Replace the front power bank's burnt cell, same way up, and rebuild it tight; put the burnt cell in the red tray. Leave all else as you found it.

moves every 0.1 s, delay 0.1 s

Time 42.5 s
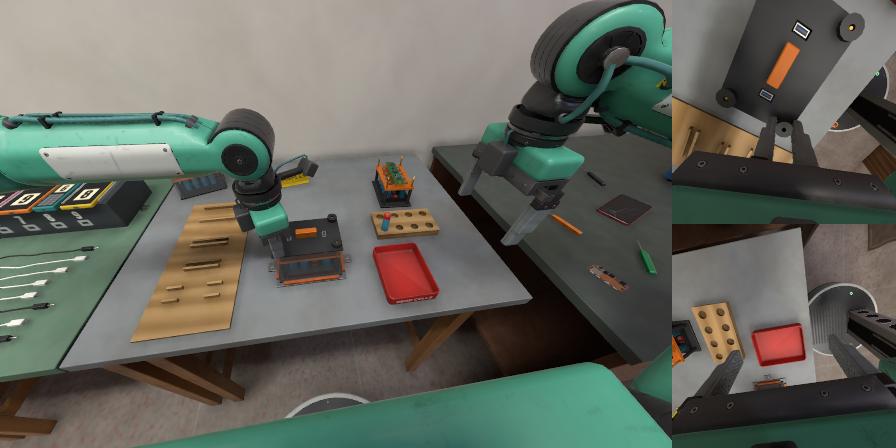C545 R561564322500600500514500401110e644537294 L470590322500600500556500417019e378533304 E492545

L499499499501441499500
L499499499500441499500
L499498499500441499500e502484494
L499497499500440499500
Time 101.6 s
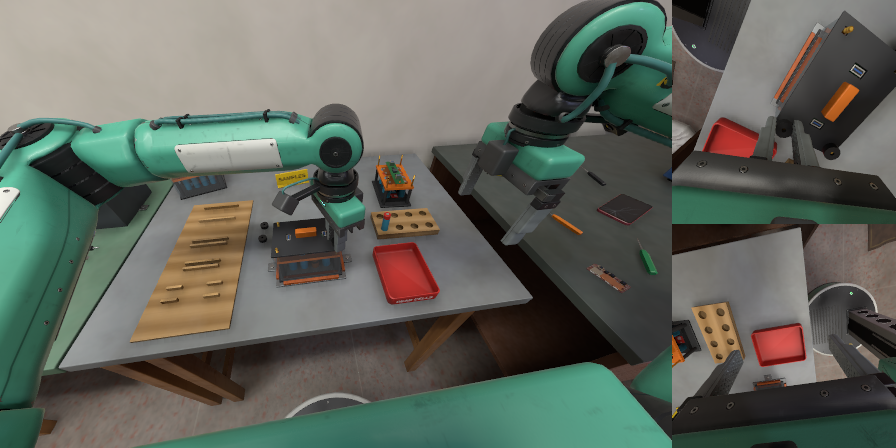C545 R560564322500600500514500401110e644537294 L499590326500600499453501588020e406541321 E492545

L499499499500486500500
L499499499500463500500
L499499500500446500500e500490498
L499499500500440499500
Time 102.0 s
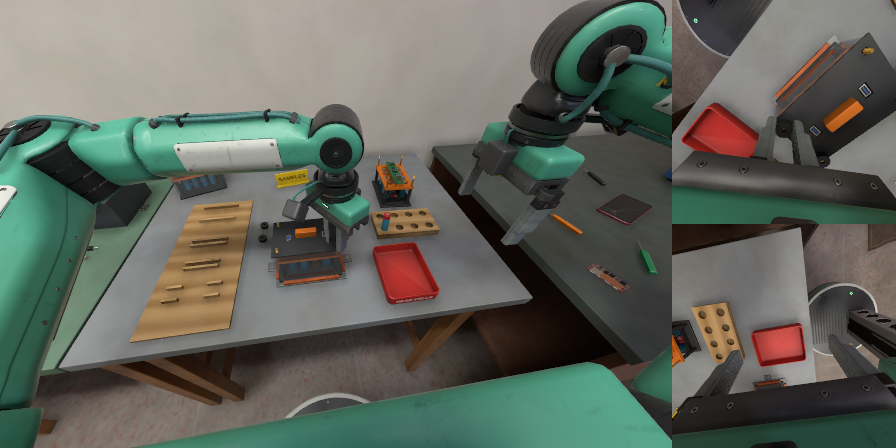C545 R560564322500600500514500401110e644537294 L499590326500600499425500566020e406541321 E492545

L499499500500440499500e499486496
L499499500500440500500
L499499500500441500500
L499499500500440500500e501485496
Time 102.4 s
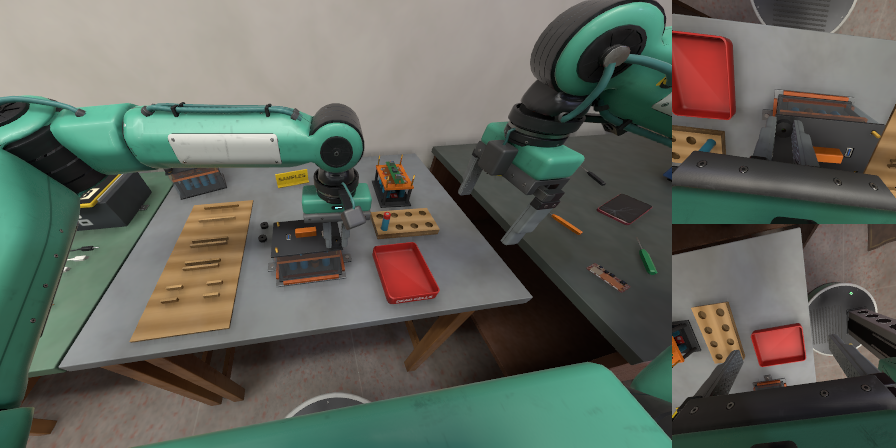C545 R560564322500600500514500401110e644537294 L499590326500600499402500482020e406535319 E492545

L498499500500440500500
L498499500500440500500e501483495
L498499500501440500500
L498499499501440500500e503482494
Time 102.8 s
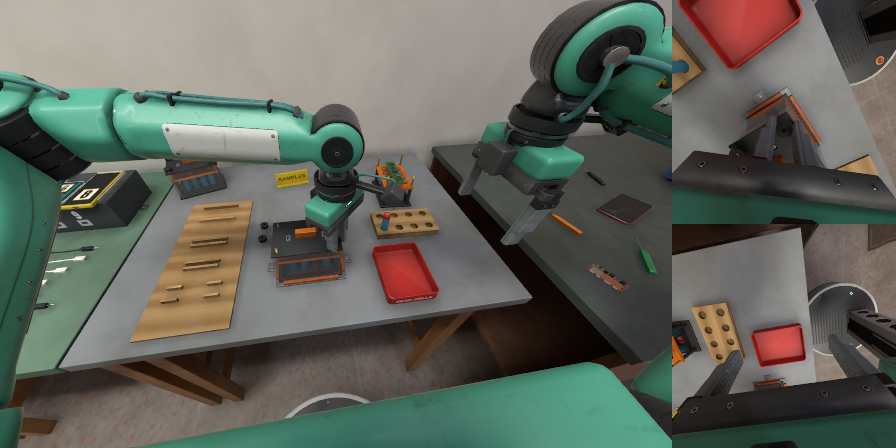C545 R560564322500600500514500401110e644537294 L499590326500600499452499412020e406528317 E492545

L498499499500439500500
L498499499500440500500e504479492
L498499499500440500500
L498499498500440500500
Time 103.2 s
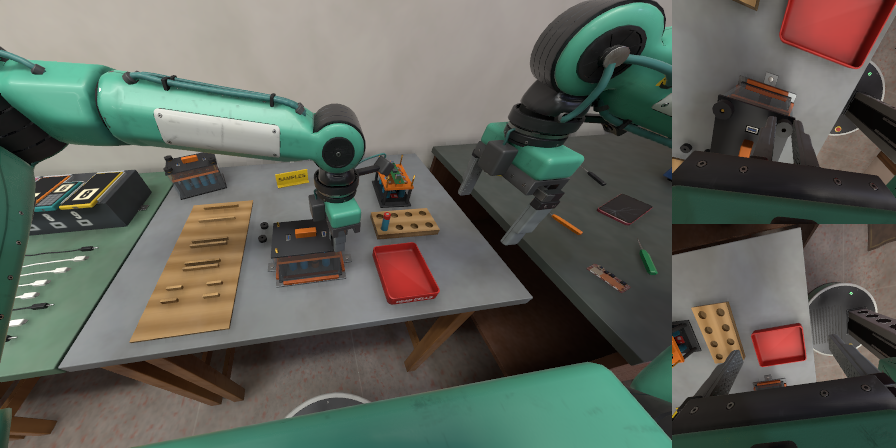C545 R560564322500600500514500401110e644537294 L499590326500600500539500408020e408520314 E492545

L498499498500439500500e506479491
L498499498500440500500
L498499498500440500500e509477489
L499499498499440500500
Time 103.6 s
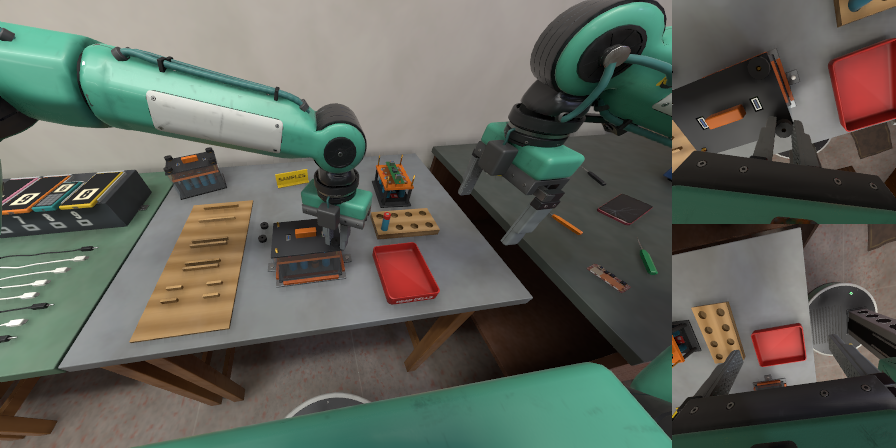C545 R560564322500600500514500401110e644537294 L499590326500600500596500473020e410511310 E492545

L499499498499440499500e511477488
L499499498500441499500
L499499498500441500500e514476485
L499499498500440500500
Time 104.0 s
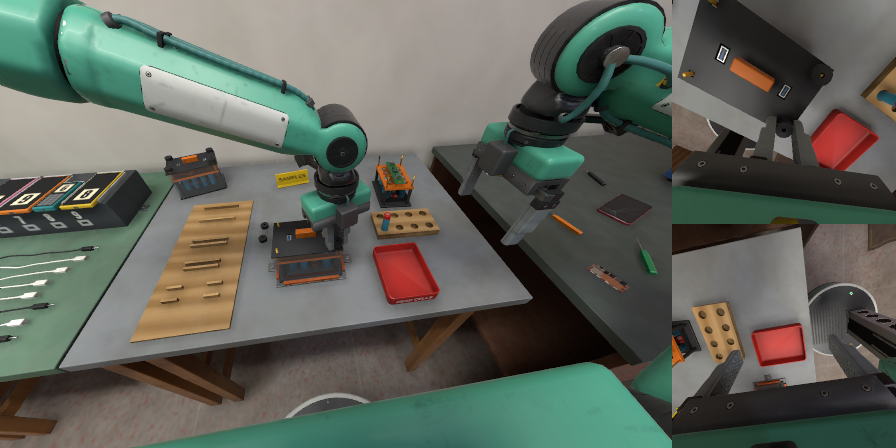C545 R560564322500600500514500401110e644537294 L499590326500600500581500559020e415501305 E492545

L500499498500453500500
L500499498500478500500
hold
hold
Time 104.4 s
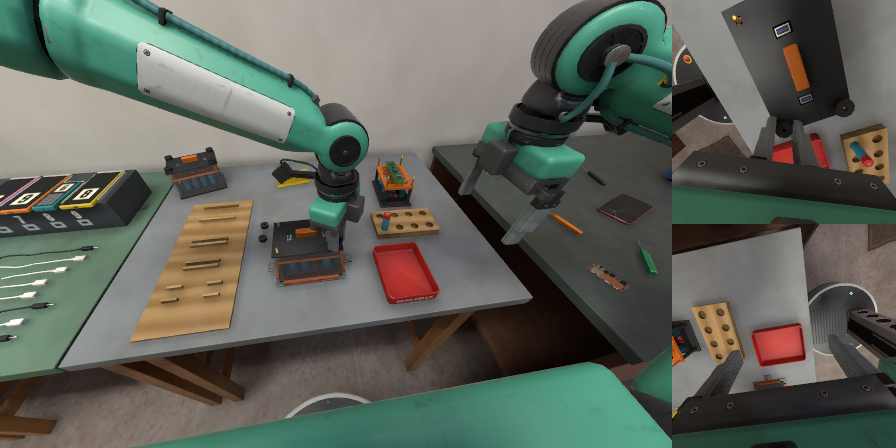C545 R560564322500600500514500401110e644537294 L499590326500600499539501592020e419493300 E492545

hold
hold
L499499499500500500510
L499499499500500500509
hold
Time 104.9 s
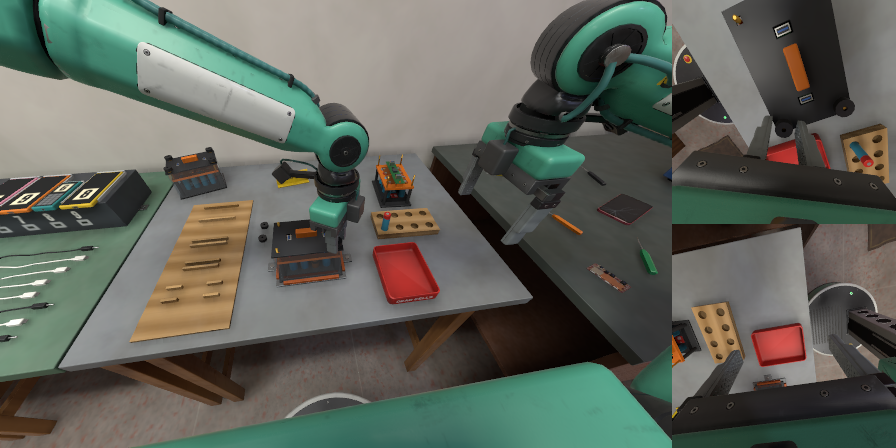C545 R560564322500600500514500401110e644537294 L499590326500600499539501592030e419493300 E492545

hold
L499499499500504500500
L499499499500525500500e494509507
L499500499500547500500
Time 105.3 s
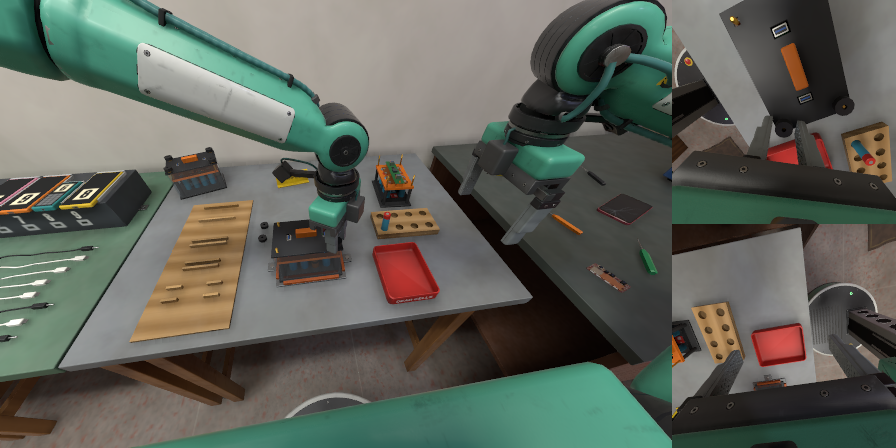C545 R560564322500600500514500401110e644537294 L499590326500600499546501589029e419494300 E492545

L499500499500557500500e486525517
L499500499500559500500
L500499499500559500500e489525515
L500499499500560500500
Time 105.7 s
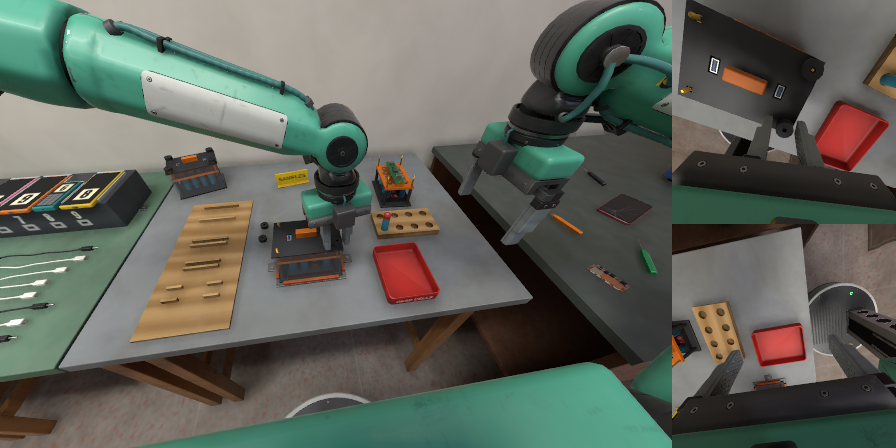C545 R560564322500600500514500401110e644537294 L499590326500600499597500524029e413503306 E492545

L500499499500560500500e492523512
L499500499500559500500
L499499499501560500500e494521510
L499500499500560500500
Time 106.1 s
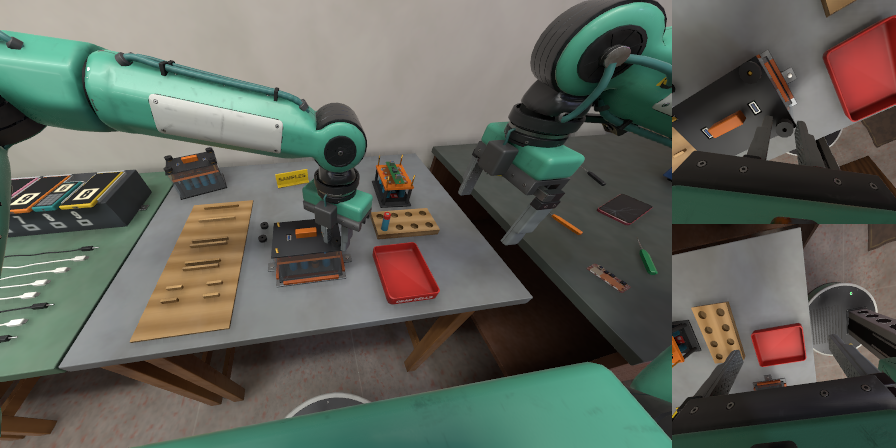C545 R560564322500600500514500401110e644537294 L499590326500600499579500439029e410513312 E492545

L499500498500559500500e496520508
L499500499500559500500
L500498499501560500500e498519507
L499499499501559500500
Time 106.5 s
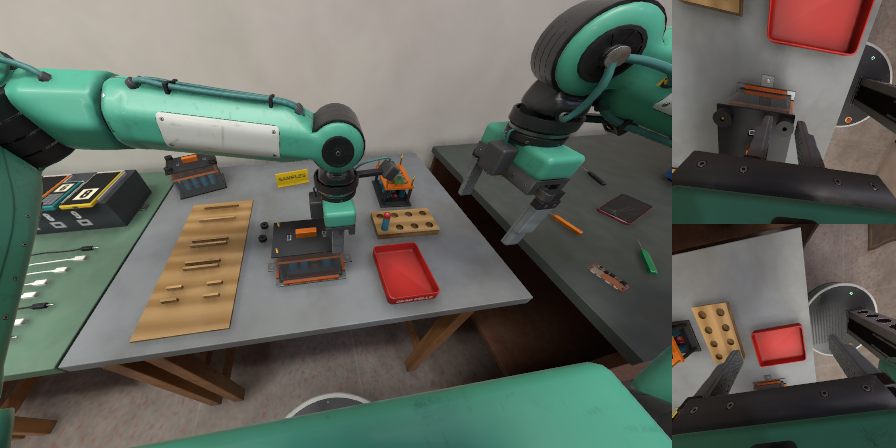C545 R560564322500600500514500401110e644537294 L499590326500600499501499400029e407522315 E492545

L499500498500559501500e498516506
L499500499500559501500
L500499499500561500500
L499499499500560500500e499517505
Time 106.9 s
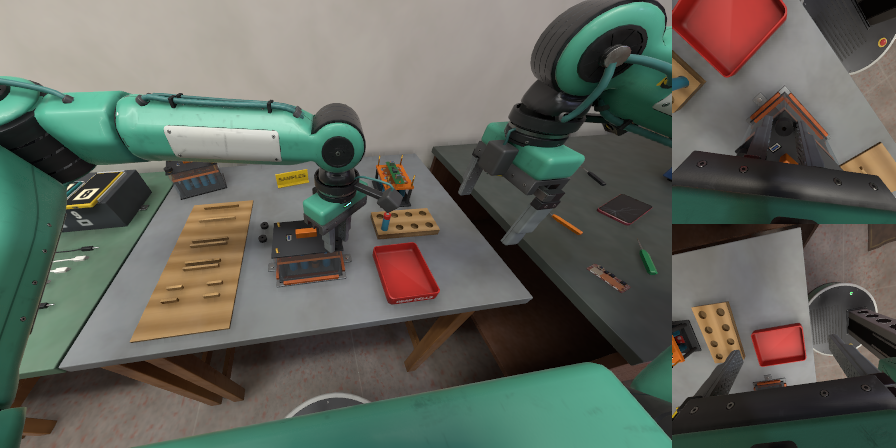C545 R560564322500600500514500401110e644537294 L499590326500600499430499428029e407529318 E492545

L498499499501559500500
L499499499501559500500e499512503
L499500499500559500500
L500499499500560500500
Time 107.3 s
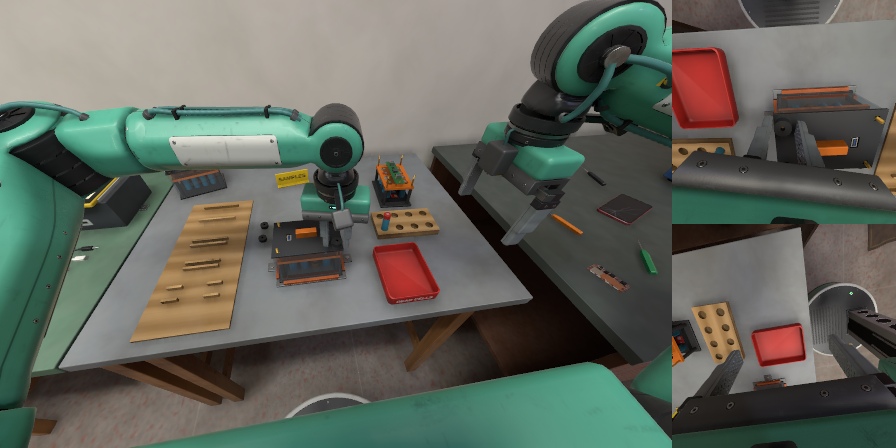C545 R560564322500600500514500401110e644537294 L499590326500600500402500520029e406536320 E492545

L499500499500560500500e501513503
L499499499501556500471
L499499499501535500500
L499499499500512500500
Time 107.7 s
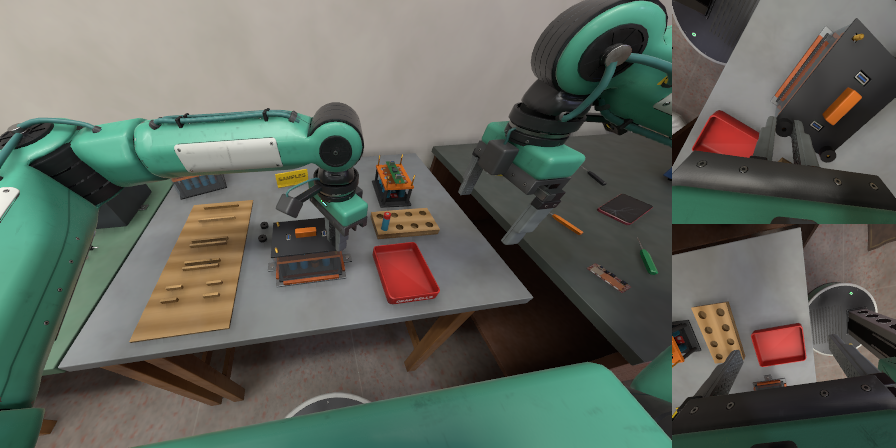C545 R560564322500600500514500401110e644537294 L499590326500600500449500586020e406541321 E492545

L499499499500502500500
L499499499500496500500
L499499499500475500500
L499499499500453500500e500489498
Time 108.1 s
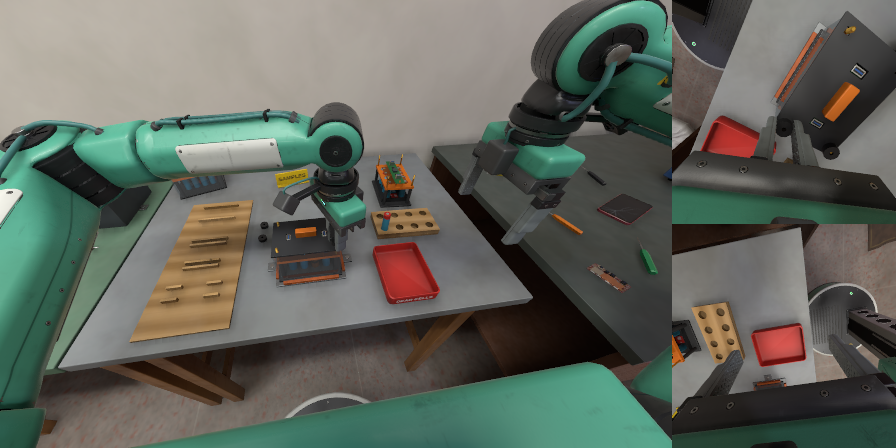C545 R560564322500600500514500401110e644537294 L499590326500600499447501585020e406542321 E492545

L499499499500442500500
L499499499500440500500e500486497
L499499499500440500500
L499499499500441500500e500488497
